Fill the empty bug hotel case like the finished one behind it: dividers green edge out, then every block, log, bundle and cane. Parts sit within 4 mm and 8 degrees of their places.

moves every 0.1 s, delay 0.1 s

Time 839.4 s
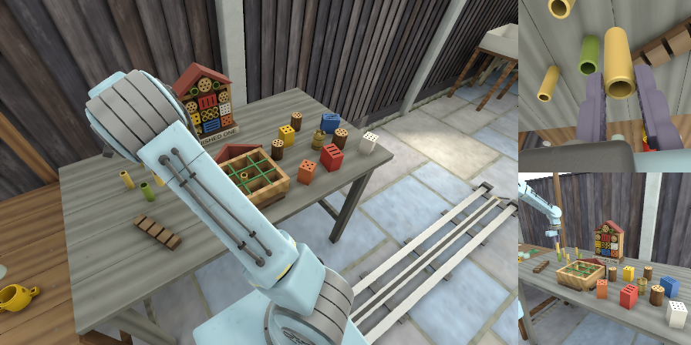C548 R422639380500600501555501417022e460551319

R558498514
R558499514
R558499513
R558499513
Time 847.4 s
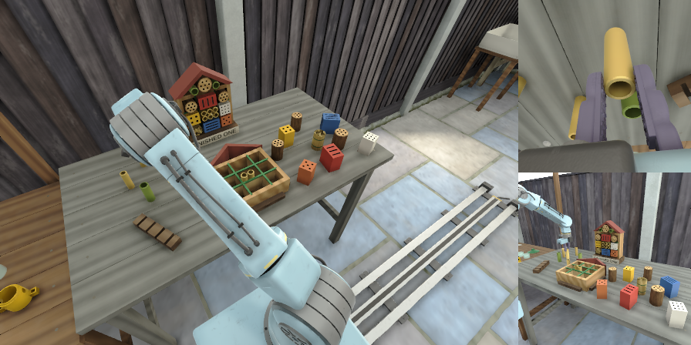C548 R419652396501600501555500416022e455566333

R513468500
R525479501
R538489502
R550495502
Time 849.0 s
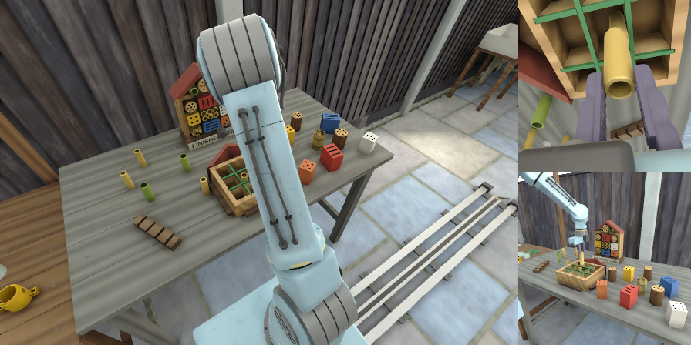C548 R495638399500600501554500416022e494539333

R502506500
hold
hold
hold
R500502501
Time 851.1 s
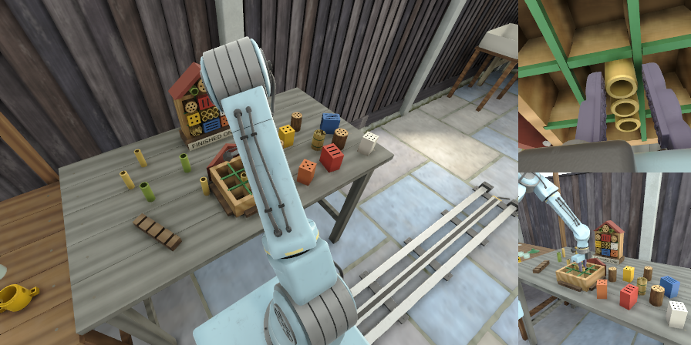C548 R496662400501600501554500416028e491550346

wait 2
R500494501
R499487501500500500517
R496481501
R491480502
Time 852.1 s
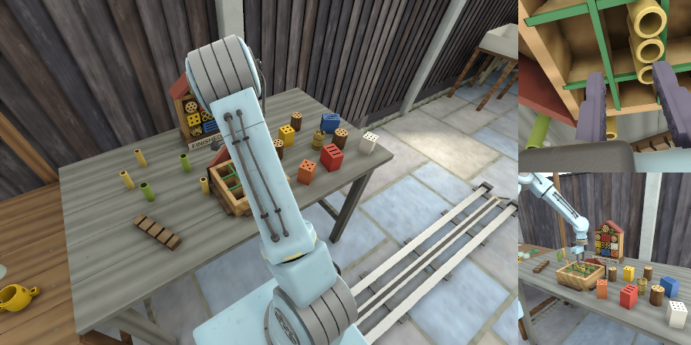C548 R484653403502600501554500416042e487548341

R440499514
R438500514
R439500514
R439499514
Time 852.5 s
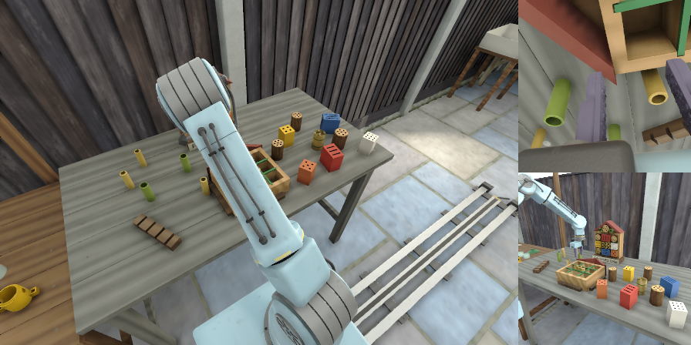C548 R454653409502600501554500416045e470559342

R442499513
R446500512
R458503512
R469506511
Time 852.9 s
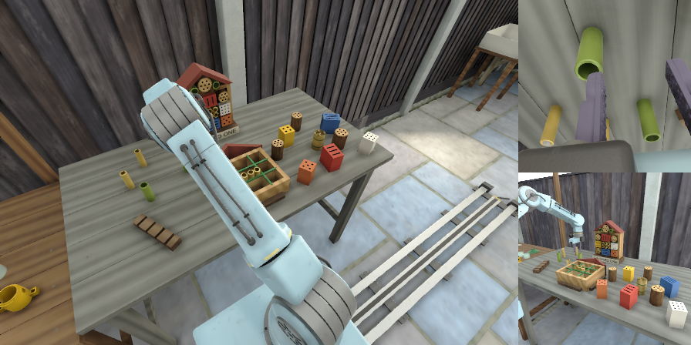C548 R432653414502600501554499416045e462569344

R482507509
R491507507
R497504504500500501500
hold
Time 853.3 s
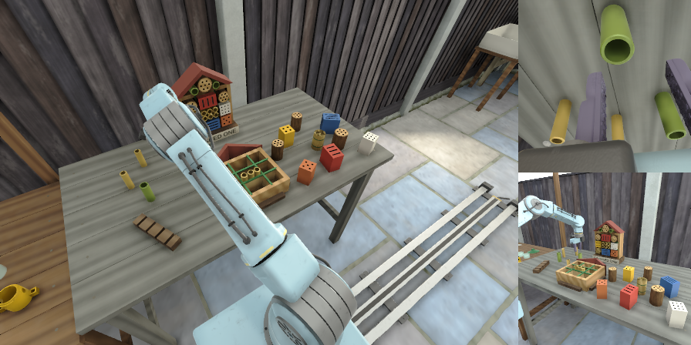C548 R425656417501600501554500416045e459580348

hold
hold
R502503502
R503507504
R503513504501499500500
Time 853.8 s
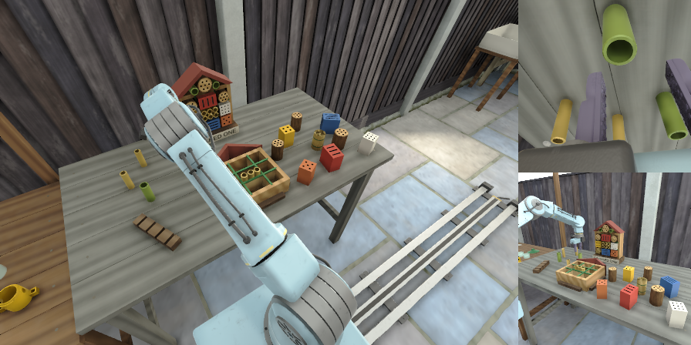C548 R425656418501600501554500416045e459580348

R503517503
R503514500
R502509499
R501503498500500501500
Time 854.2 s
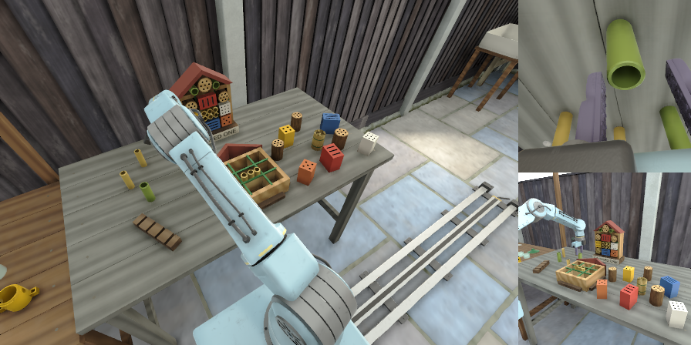C548 R427662419501600501555501416045e459582349

R500501499
hold
R500500500500500500472
hold
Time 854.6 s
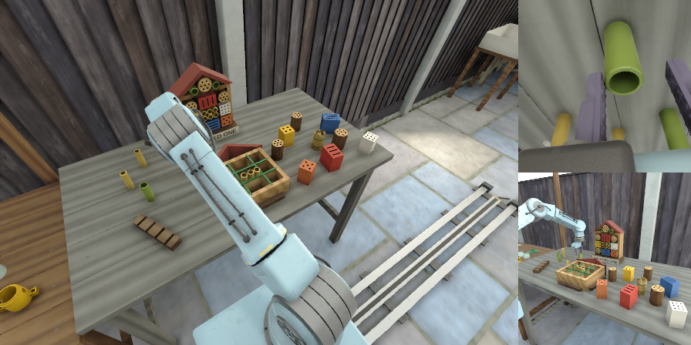C548 R427663418500600501555501416045e459582349

hold
hold
hold
hold
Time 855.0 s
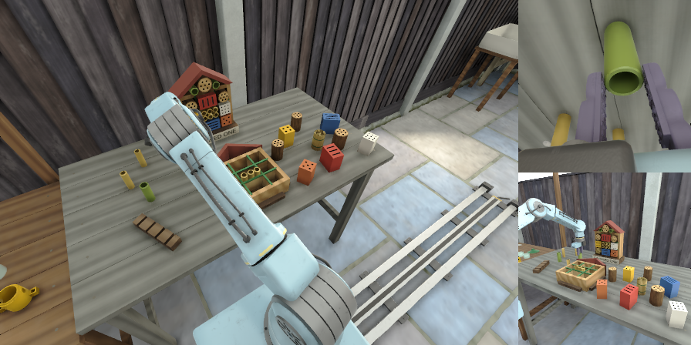C548 R427663418500600501555501416028e459582349

hold
hold
R500495500
R500489500
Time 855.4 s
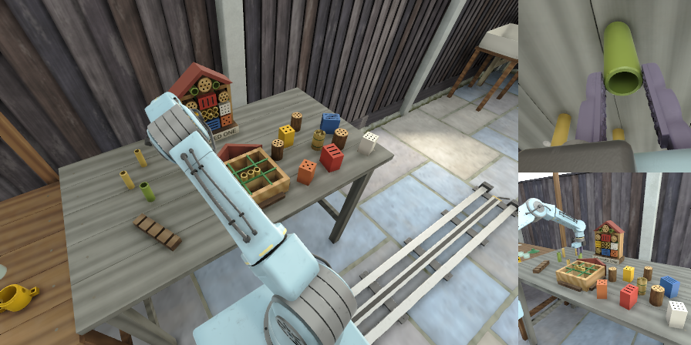C548 R427662418500600501555501416028e459582349

R500478500
R500469500
R501461500
R503459501
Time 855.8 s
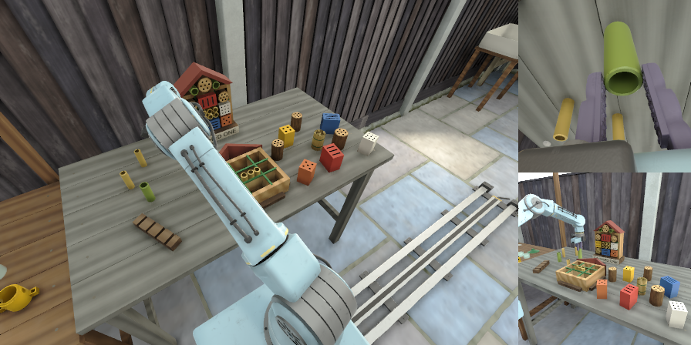C548 R427650418500600502555501417028e461576347

R511467502
R520477504
R533488506
R544495508
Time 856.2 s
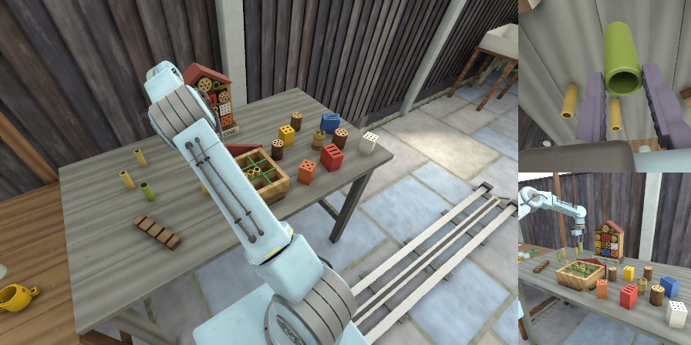C548 R433639420500600502555501416028e465570346

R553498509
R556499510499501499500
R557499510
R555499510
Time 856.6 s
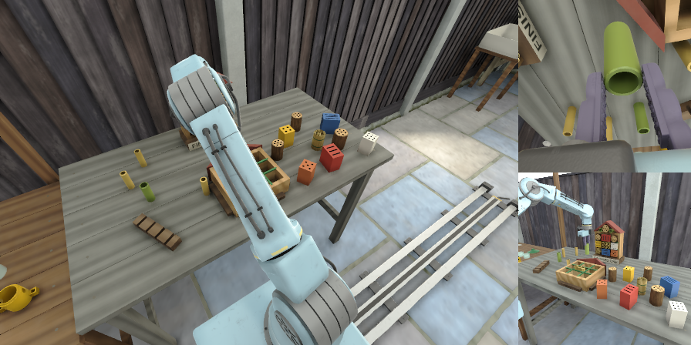C548 R457638424501600501554500416028e474562348

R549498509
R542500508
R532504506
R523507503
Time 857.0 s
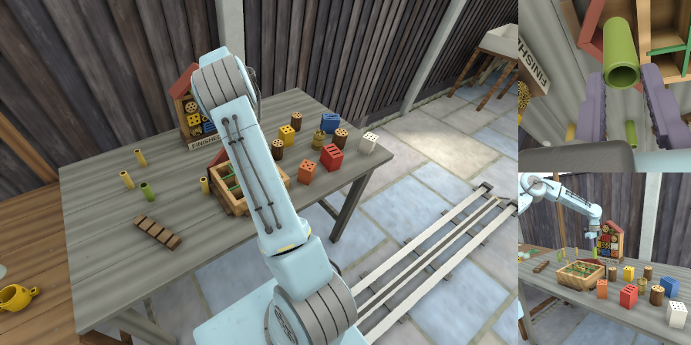C548 R478638428501600500554500416017e486559352

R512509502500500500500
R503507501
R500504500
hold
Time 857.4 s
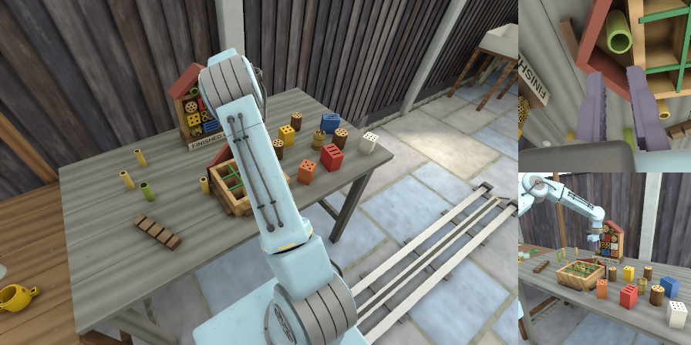C548 R482641429501600500554500416017e487559353

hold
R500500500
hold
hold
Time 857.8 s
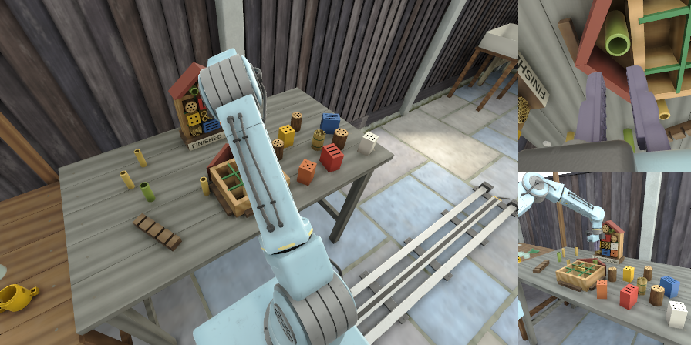C548 R482641429501600500554500416017e487559353

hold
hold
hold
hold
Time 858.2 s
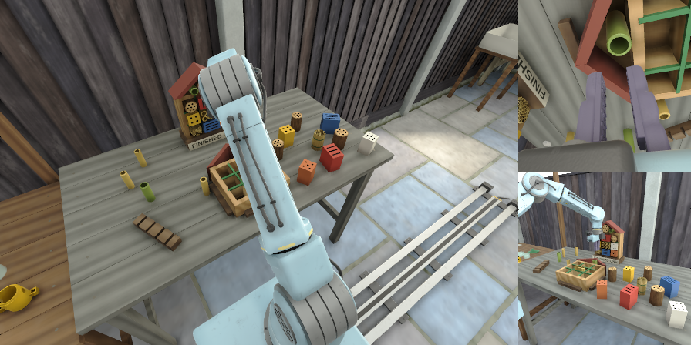C548 R482641429501600500554500416017e487559353

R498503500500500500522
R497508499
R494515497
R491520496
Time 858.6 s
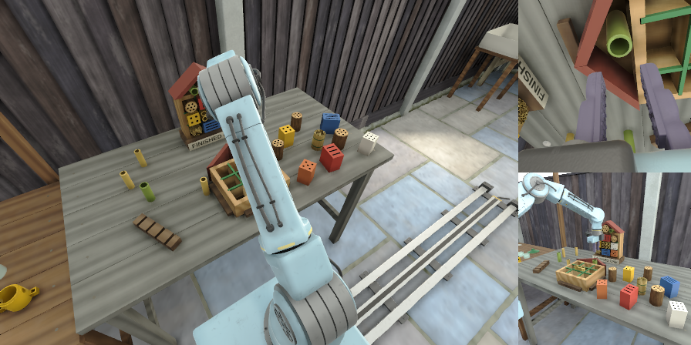C548 R481644428501600500554500416033e487560353

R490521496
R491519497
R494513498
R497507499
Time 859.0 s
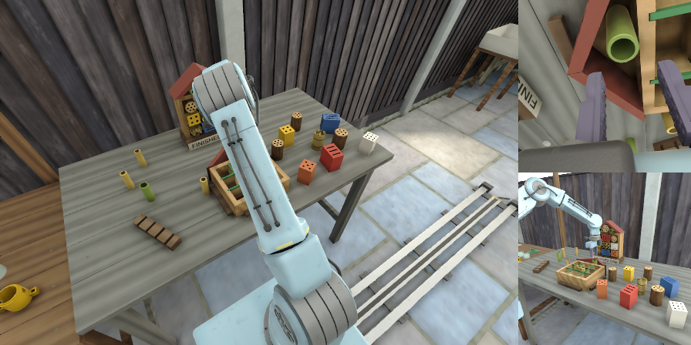C548 R477652427501600500554500416039e484563354

R498503499
hold
hold
R501500500
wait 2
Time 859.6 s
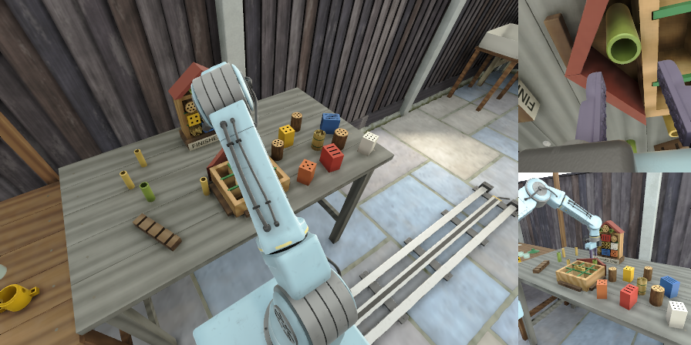C548 R476653426501600500554500416039e483564355

R502504501
R503508501
R504513501501500500500
R504516500
R503514500
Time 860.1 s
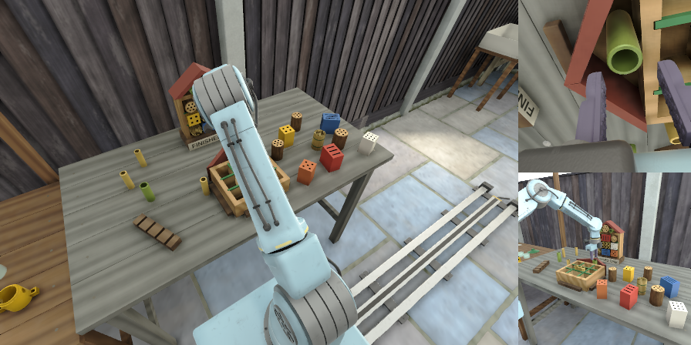C548 R478658427501600501554501416039e483566356

R501509500
R500504499
hold
hold
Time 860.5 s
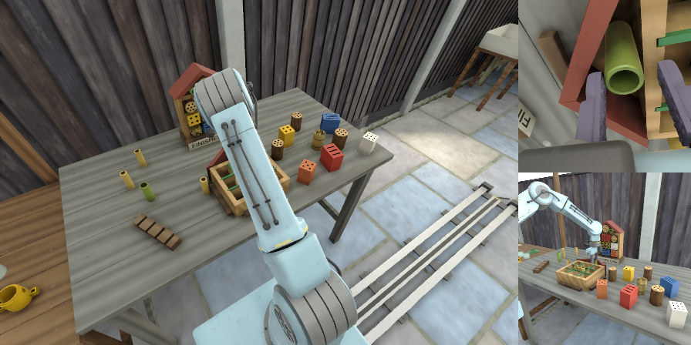C548 R478661427501600501554501416039e483567357

R500500500500500500478
hold
hold
hold
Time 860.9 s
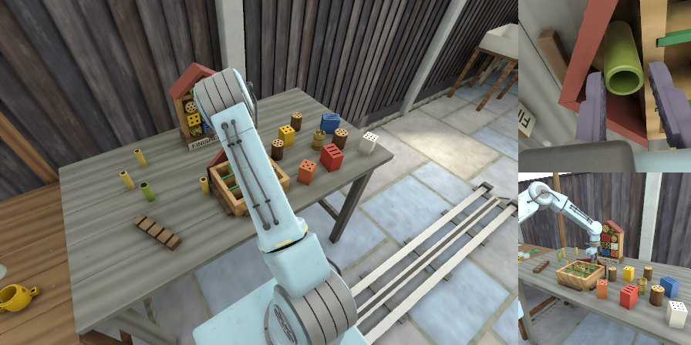C548 R478661427501600501554501416029e483567357

hold
hold
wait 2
R502498501
R505496503
